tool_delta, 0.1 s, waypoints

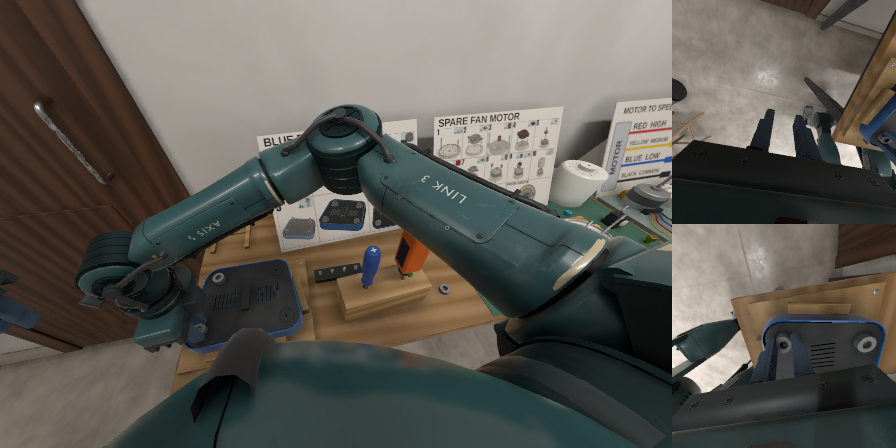R -255 430 150, 0 100 0, -28 0 96, 20. L -502 356 134, -1 100 -1, 98 1 21, 27. Base. Head -19 46. Camera 501, 0 72 70, 100 0 0

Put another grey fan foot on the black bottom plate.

R500500503500500500490 L500501500500501501500 B500500500 E501500
